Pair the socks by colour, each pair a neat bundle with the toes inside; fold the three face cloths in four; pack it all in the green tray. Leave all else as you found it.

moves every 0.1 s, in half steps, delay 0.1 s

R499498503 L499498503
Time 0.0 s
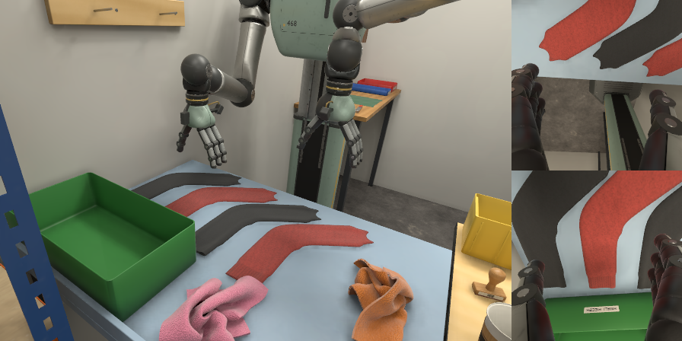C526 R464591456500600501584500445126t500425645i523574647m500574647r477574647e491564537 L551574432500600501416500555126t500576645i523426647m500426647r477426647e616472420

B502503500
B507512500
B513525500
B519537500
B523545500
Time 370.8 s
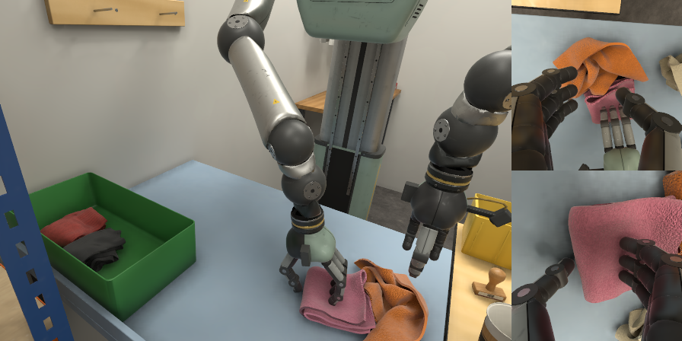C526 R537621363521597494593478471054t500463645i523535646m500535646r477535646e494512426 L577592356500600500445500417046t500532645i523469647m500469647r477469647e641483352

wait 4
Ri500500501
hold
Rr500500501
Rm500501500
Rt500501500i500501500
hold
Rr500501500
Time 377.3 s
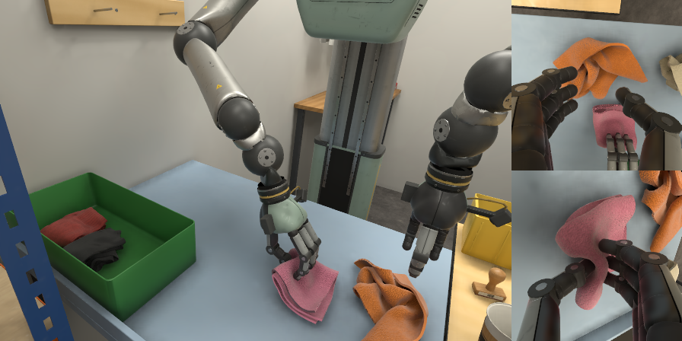C526 R525610367534591476575459449010t500489642i523511645m500517647r477511645e465517445 L577592356500600500445500417046t500532645i523469647m500469647r477469647e641483352

R473464509497532499500
R472464507497532499500
R472466507498532501500
R470464508498532501500i500496499
R472466507497532499500
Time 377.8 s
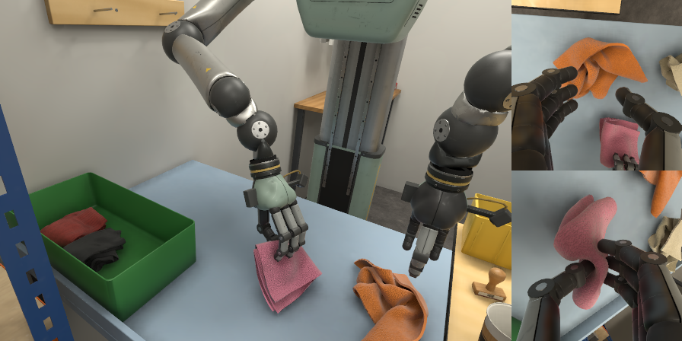C526 R518601369526590466559457431010t500489642i523510645m500517647r477510645e457517454 L577592356500600500445500417046t500532645i523469647m500469647r477469647e641483352

R470466508497532499500r500496499
R470468508496532498500
R469470507496532498500
R468470505495532496500t500510496m500490497
R469470502495532496500i500497499r500496498
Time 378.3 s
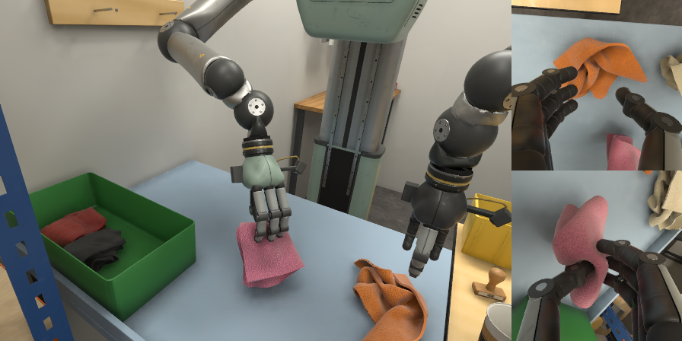C526 R509592370514589457533455417010t500489642i523509645m500517647r477509645e453517461 L577592356500600500445500417046t500532645i523469647m500469647r477469647e641483352

R467470503495532496500e488494514
R469470502495532496500i500497499
R466470502495530496500m500489497r500496499
R466472502495530496500
R467472499495532496500t500510496
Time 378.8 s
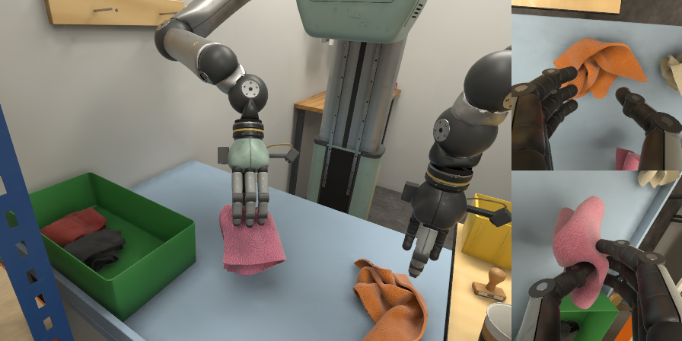C526 R500584370504587451506450413009t500490642i523508644m500517647r477509645e449516466 L577592356500600500445500417046t500532645i523469647m500469647r477469647e641483352

R468472500497530495500i500497499
R469476499498526497500r500496498
R477480500496522498500m500489496r500495498
R484486500496516498500
R491492501
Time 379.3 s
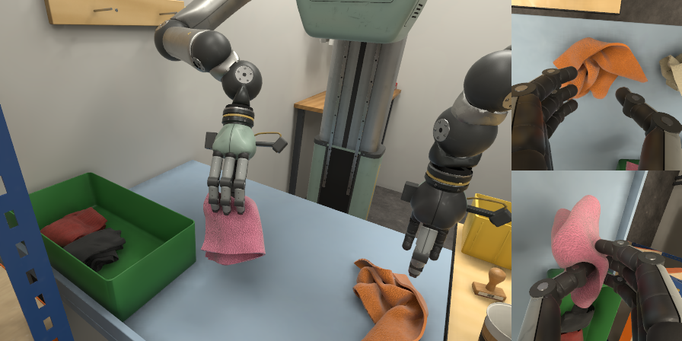C526 R491578369494585448482448417008t500490643i523507644m500516647r477508645e449517468 L577592356500600500445500417046t500532645i523469647m500469647r477469647e641483352

R497496502500504500500
Rt500510495
hold
hold
hold
hold
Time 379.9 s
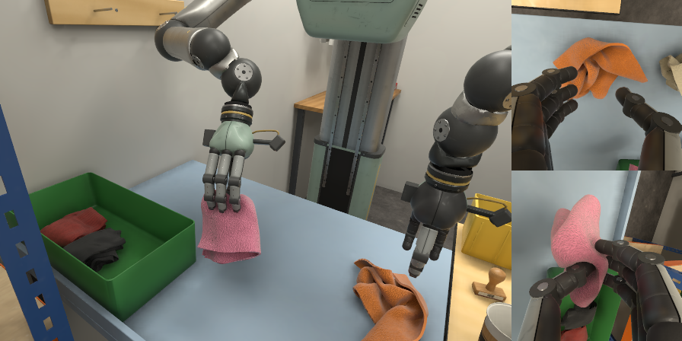C526 R490577369492585448478447418008t500490643i523507644m500516647r477508645e449517468 L577592356500600500445500417046t500532645i523469647m500469647r477469647e641483352

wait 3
R501498502e508510502
Re527538514
R501498502e545558525
Re556564527
R501496502e559558525
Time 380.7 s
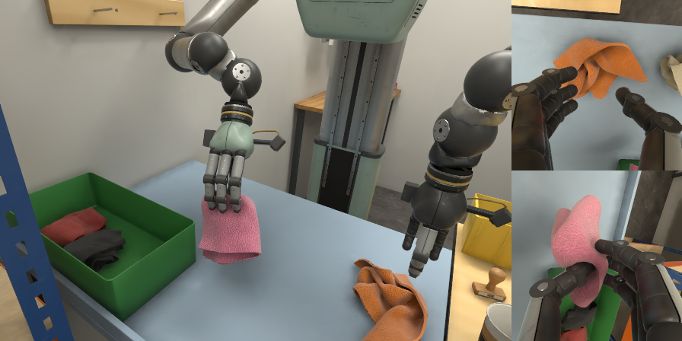C526 R490577369493585448478448418008t500490643i523507644m500516647r477508645e454524471 L577592356500600500445500417046t500532645i523469647m500469647r477469647e641483352

Re565558524
R498496501e569554522
Re568546518
Re570542519
Re570536519
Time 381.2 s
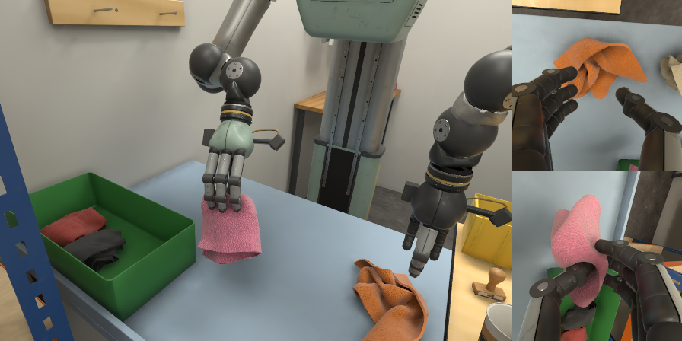C526 R490577369493585448478448417008t500490643i523507644m500516647r477508645e472539478 L577592356500600500445500417046t500532645i523469647m500469647r477469647e641482352

R498496501e589542521
R498496501498500501500e619554527
Re583532523
Re545514513
hold
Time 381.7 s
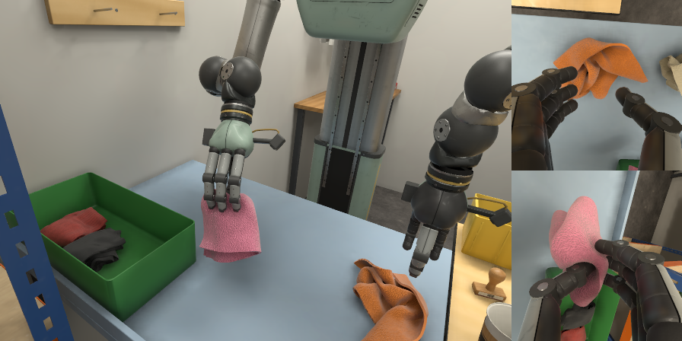C526 R490577369493585448479448417008t500490643i523507644m500516647r477508645e491547482 L577591356500600500445500417046t500532645i523469647m500469647r477469647e641483352

hold
hold
hold
hold
hold
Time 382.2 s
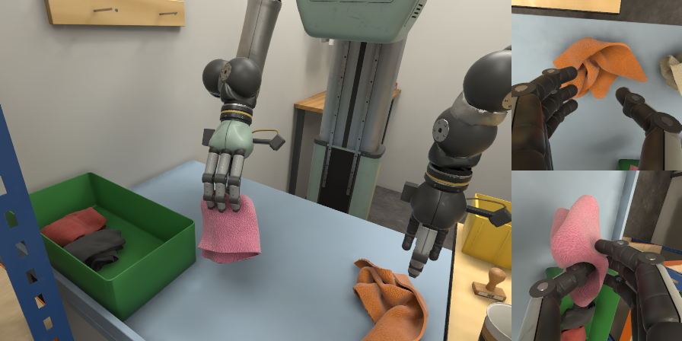C526 R490577369492585448479447418008t500490643i523507644m500516647r477508645e494548483 L577592355500600500445500417046t500532645i523469647m500469647r477469647e641483352

hold
hold
hold
hold
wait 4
R488494503500504500500
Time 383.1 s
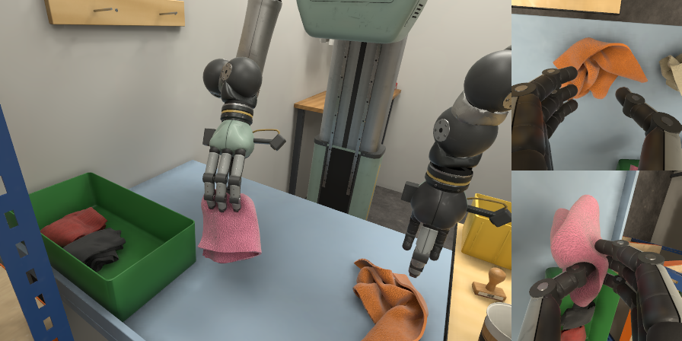C526 R490577369492585448479447418008t500490643i523507644m500516647r477508645e494548483 L577592356500600500445500417046t500532645i523469647m500469647r477469647e641483352

R475488501500506500500
R461482500503508501500
R452480501503510501500
R444482500503514501500
R439484499503514501500
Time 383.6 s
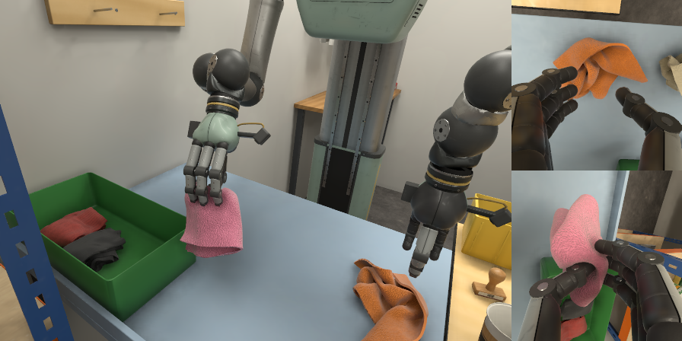C526 R481573368488586450473449418008t500490643i523507644m500516647r477508645e497548480 L577592355500600500445500417046t500532645i523469647m500469647r477469647e641483352

R436486498501514502500
R434488499502514503500
R434494499504514502500
R432496499503514501500
R428500501503514501500
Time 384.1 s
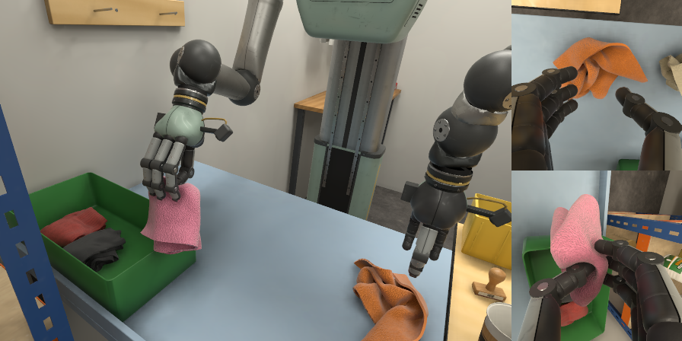C526 R465571367482587453465450421008t500490643i523507644m500516647r477508645e494546474 L577592356500600500445500417046t500532645i523469647m500469647r477469647e641483352

R426504500503514501500i500498500
R425506498503514501500
R432510499502512499500
R442512497502512499500
R453514495503512501500
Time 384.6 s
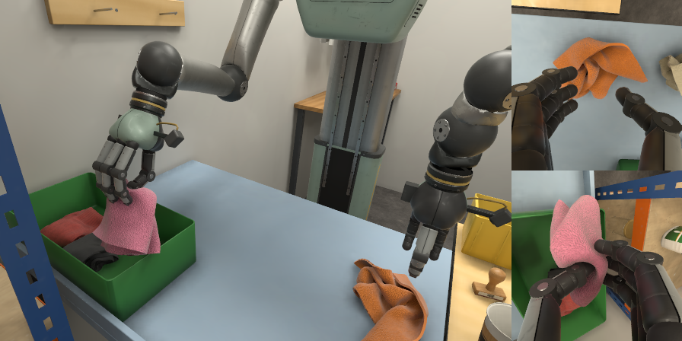C526 R444574366476588459454453425008t500490643i523506644m500516647r477508645e485543471 L577592356500600500445500417046t500532645i523469647m500469647r477469647e641483352

R467524492503508501500
R478534490502504499500
R486546492502502499500
R489552493502500499500
R492550495502500499500
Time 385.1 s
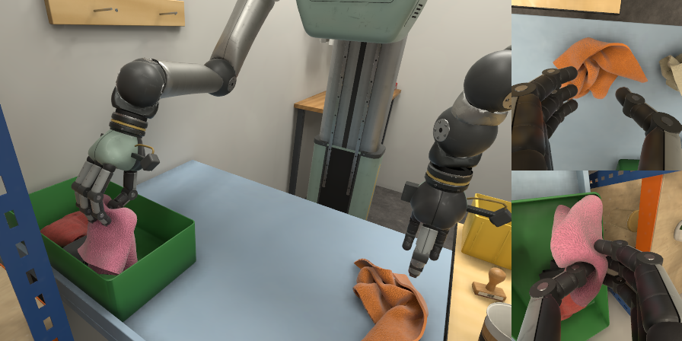C526 R437583363475589463450455426008t500490643i523506644m500516647r477508645e477539469 L577592356500600500445500417046t500532645i523469647m500469647r477469647e641483352

R495538499
R498518501
hold
hold
hold
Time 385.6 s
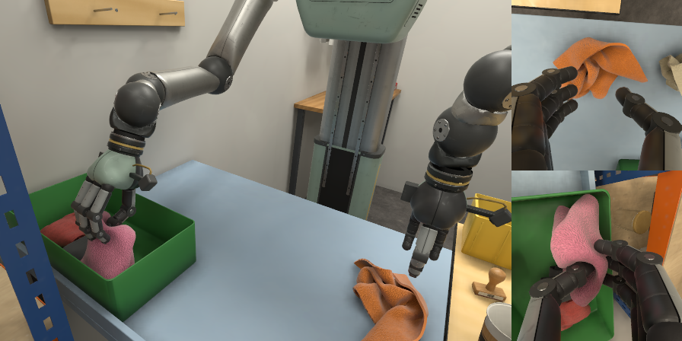C526 R436590363475590463450456425008t500490643i523506644m500516647r477508645e475538469 L577591356500600500445500417046t500532645i523469647m500469647r477469647e641483352

hold
hold
hold
hold
hold
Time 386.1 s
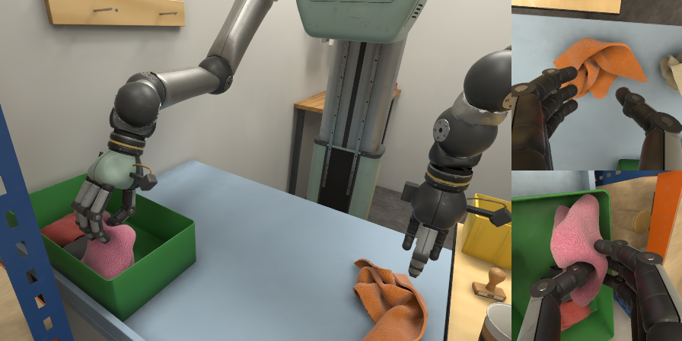C526 R436590363475590463450456425008t500490643i523506644m500516647r477508645e475538469 L577592356500600500445500417046t500532645i523469647m500469647r477469647e641483352

hold
hold
hold
hold
R499498503
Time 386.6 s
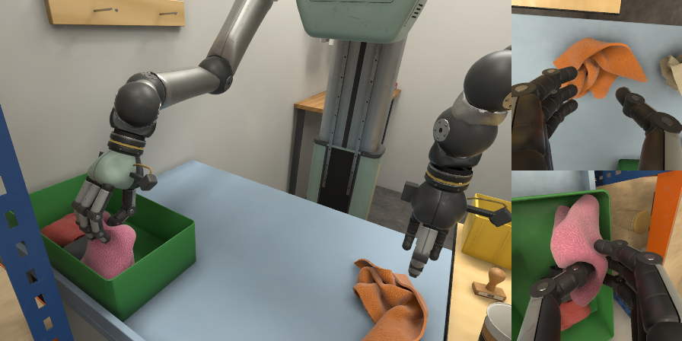C526 R436590363475590463450456425008t500490643i523506644m500516647r477508645e475538469 L577592356500600500445500417046t500532645i523469647m500469647r477469647e641483352

hold
hold
hold
hold
hold
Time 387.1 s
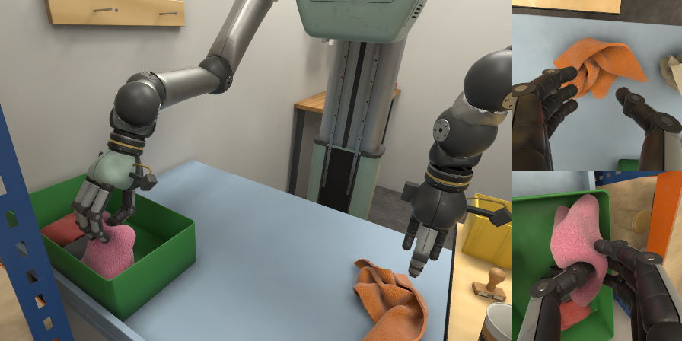C526 R436590363475590463450456425008t500490643i523506644m500516647r477508645e475538469 L577592356500600500445500417046t500532645i523469647m500469647r477469647e641483352

R497504499
R494510497501500497500
R492514498
R492518498
R492522498
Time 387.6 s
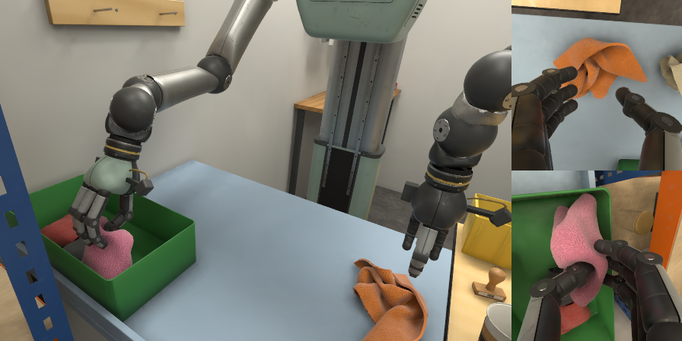C526 R435593361476590463450456425008t500490643i523506644m500516647r477508645e474537468 L577592356500600500445500417046t500532645i523469647m500469647r477469647e641483352

R493522500
R497522502
R499520503500500500500
R501518506502500499500
R504518511
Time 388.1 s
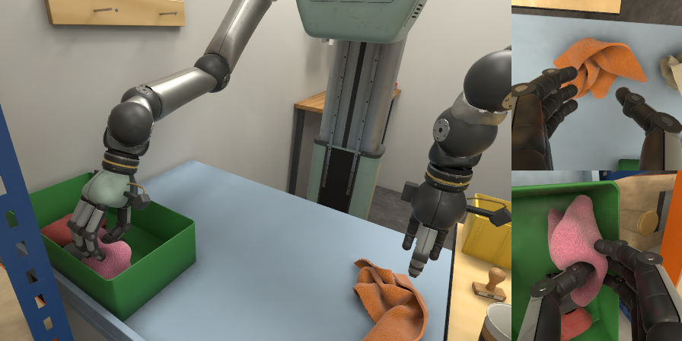C526 R433599361476590464450457425008t500490643i523506644m500516647r477508645e473536467 L577591356500600500445500417046t500532645i523469647m500469647r477469647e641483352

R510516517503500498500
R513516522503500498500
R514514520502500496500
R512514521505500497500
R512514521507500496500
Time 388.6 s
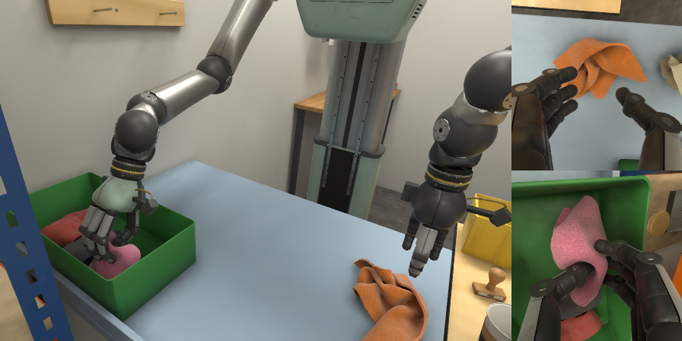C526 R436604365478592466449460424008t500490643i523506644m500516647r477507645e474537469 L577591356500600500445500417046t500532645i523469647m500469647r477469647e641483352

R512514521507502496500
R511512519507502496500t500511495
R511512519507500496500
R512512521506500494500
R512514521506500494500i500498499
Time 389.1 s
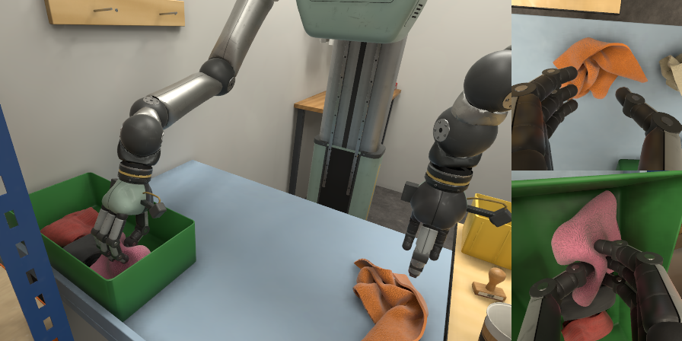C526 R439608370482594472448467421008t500490643i523506644m500516647r477507645e476539470 L577592356500600500445500417046t500532645i523469647m500469647r477469647e641483352

R511514522507500496500
R511512519507500496500
R511512519509500495500
R511512519509500495500
R511512519509500495500
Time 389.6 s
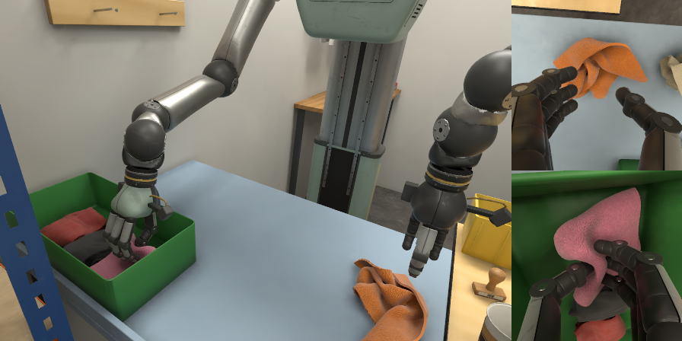C526 R443612375486597479447475419008t500490643i523506644m500516647r477507645e478540470 L577591356500600500445500417046t500532645i523469647m500469647r477469647e641483352

R511514519509500495500
R511514519508502493500
R511514519508502493500
R510514517507500496500
R509512515505500497500
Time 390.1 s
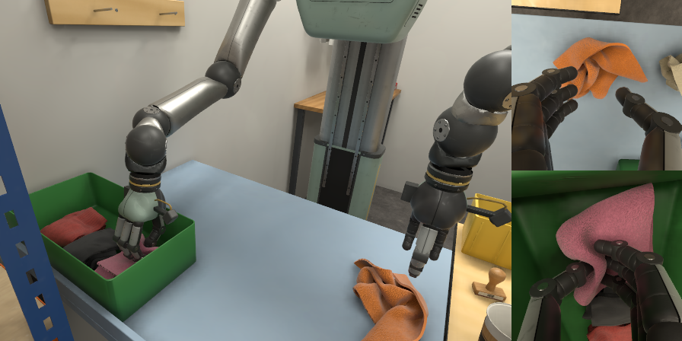C526 R446616380491599486445483418008t500489643i523506644m500515647r477507645e480540469 L577592356500600500445500417046t500532645i523469647m500469647r477469647e641483352

R508510514505500497500
R507508512
hold
R501502506502500499500
hold
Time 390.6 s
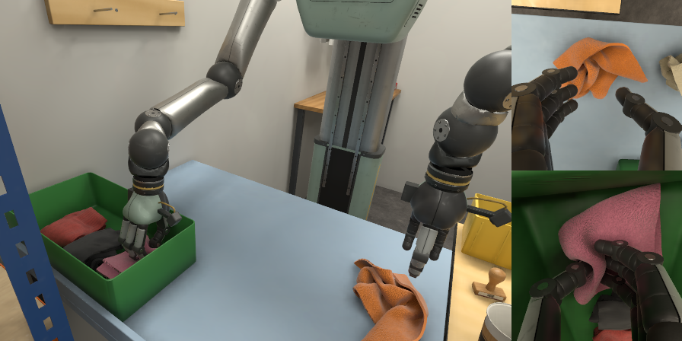C526 R447618382493599488445486418008t500489643i523507644m500515647r477507645e481541469 L577592356500600500445500417046t500532645i523469647m500469647r477469647e641483352

hold
R499502505
R497500506502500499500
R493500509
R492500507503500498500
R492500507
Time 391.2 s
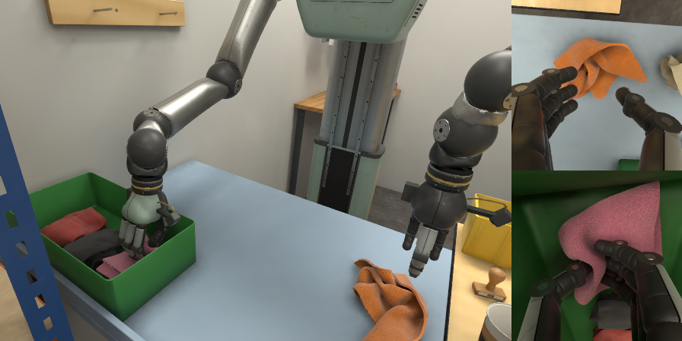C526 R447618382493599489445487417008t500489643i523506644m500515647r477507645e481540468 L577592356500600500445500417046t500532645i523469647m500469647r477469647e641483352

R494500506
R496500505
hold
hold
R497498502t500510495i500499500r500497499
R496498500t500504498i500502501m500494498r500501500
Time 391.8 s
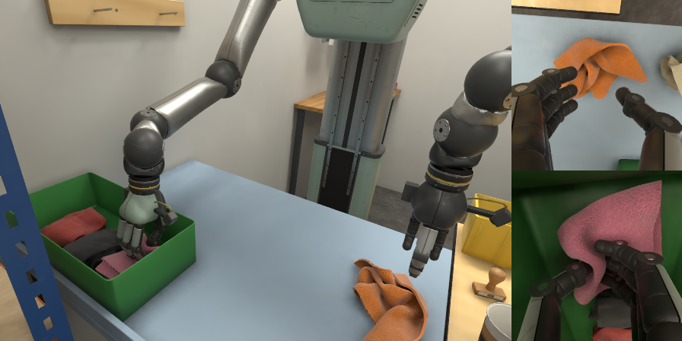C526 R446618382494599490445488417008t500489643i523506644m500515647r477507645e481540468 L577592356500600500445500417046t500532645i523469647m500469647r477469647e641483352

R496500498t500495501i500509503m500500499r500508502
R496500498i500508503m500499500r500507502
Rt500491501i500511502m500503500r500511502
R499498498t500495501i500507501m500501500r500507501
R498498497t500492501i500506500m500505500r500510501
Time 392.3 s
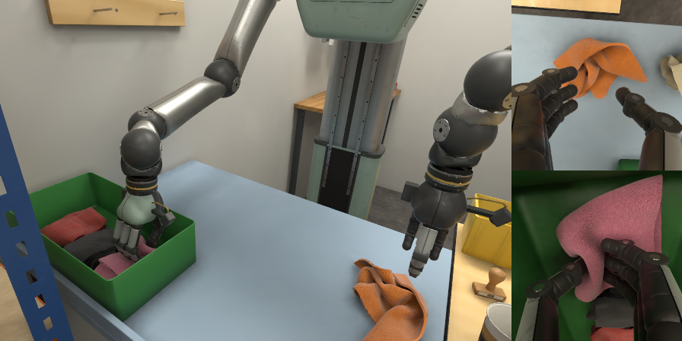C526 R445618382494599490445488417016t500482645i523515647m500516646r477515646e480539466 L577592356500600500445500417046t500532645i523469647m500469647r477469647e641483352

R496498498t500495501i500502500m500503501
R496498498t500492500i500504500m500507501r500509500
R498498497t500496500i500505500m500508501r500509500
Rt500498500m500508500
Ri500503500m500507500
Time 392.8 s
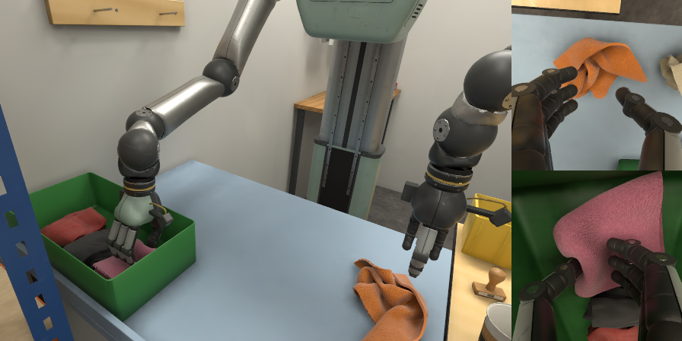C526 R444618380494599490445488417030t500474645i523521647m500523647r477526647e479538465 L577591356500600500445500417046t500532645i523469647m500469647r477469647e641483352

Rt500501500r500498500
Rm500502500r500495500
Rt500504499i500499500m500499500r500499500
Rt500507498i500497499m500496499r500498499
Rt500509497i500495499m500494499r500498499
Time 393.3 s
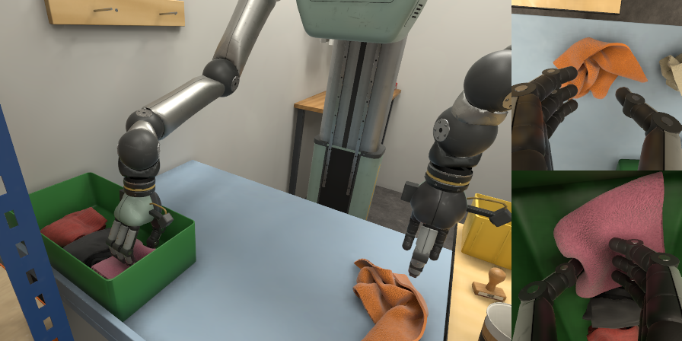C526 R444618380494599490445488417032t500476645i523523647m500526647r477526647e479538465 L577591356500600500445500417046t500532645i523469647m500469647r477469647e641483352

Rt500506498i500496499
R500496504t500502500i500498500m500497500r500499500
R500488504
R500480504t500499501
R499470503
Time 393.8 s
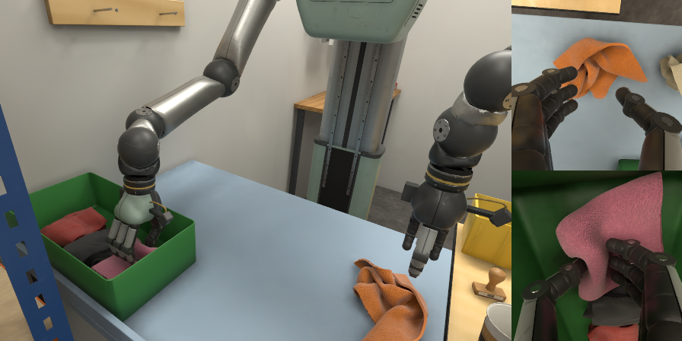C526 R444617381494599490445488417023t500481644i523519646m500522646r477524646e480539465 L577592356500600500445500417046t500532645i523469647m500469647r477469647e641483352

R499464503499502503500t500499500
R500460500496500505500
R499458498493500504500
R499456498491500505500e501502506
R496458498491500505500t500496501i500503501m500501501r500498501
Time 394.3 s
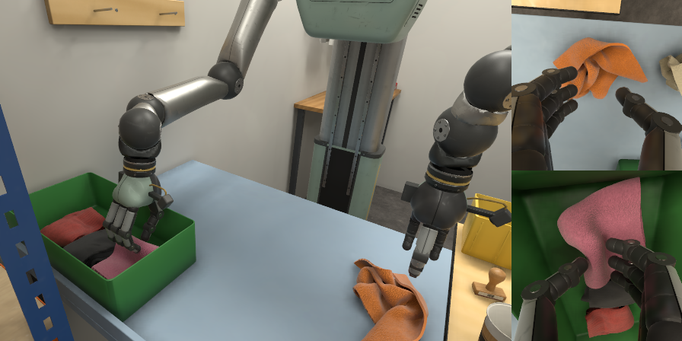C526 R444607380491599487445484418023t500480644i523519646m500521646r477524646e482540467 L577591356500600500445500417046t500532645i523469647m500469647r477469647e641483352

R495460499490500506500t500495501i500504501m500502501r500499501
R497464499491500505500
R500478500i500502500
R500494500498500501500
hold
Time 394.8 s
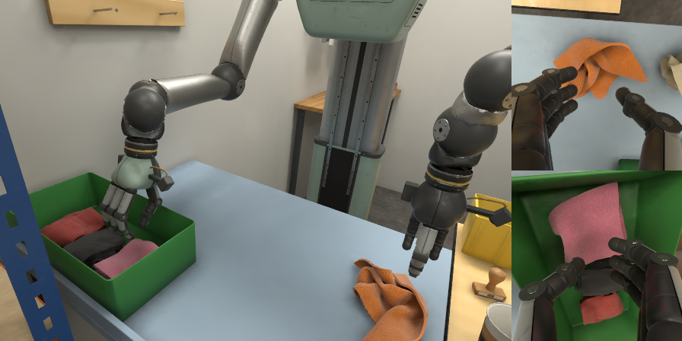C526 R443599379487597480446476419029t500476645i523523647m500523647r477523647e483542470 L577591356500600500445500417046t500532645i523469647m500469647r477469647e641482352

hold
hold
R504484502494500501500t500496500i500503500m500503500r500503500
R508470502489500504500t500494500i500505500m500505500r500505500
R514460501482500506500t500495500
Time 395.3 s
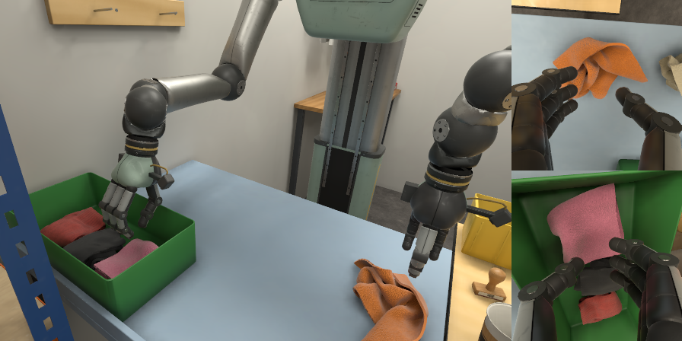C526 R443597379485596477446473420032t500475645i523524647m500524647r477524647e484542471 L577592355500600500445500417046t500532645i523469647m500469647r477469647e641482352

R523458500478498506500
R537470499480498502500
R552486497482498497500
R568494497484496493500
R585496498486496492500
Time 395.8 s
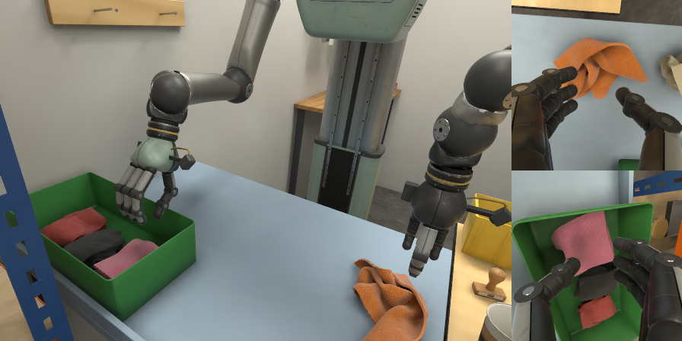C526 R453590378484591461448459425040t500471645i523528647m500528647r477528647e489546481 L577591356500600500445500417046t500532645i523469647m500469647r477469647e641482352

R592496499485498490500
R598498505485498490500
R590498507487496489500
R588500511490496487500
R581502510495496484500e546506510
